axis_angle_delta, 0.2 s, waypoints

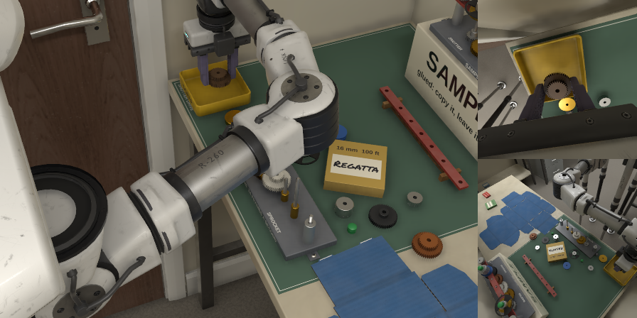R 610 446 57, 0 -1 -100, 100 -3 0, 43. Base. Camera 246 -487 908, 27 62 -74, 92 -39 1

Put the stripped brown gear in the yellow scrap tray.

position: 0.1 -0.1 -0.1; gripper: 3.3
base: 0.0 0.0 0.0
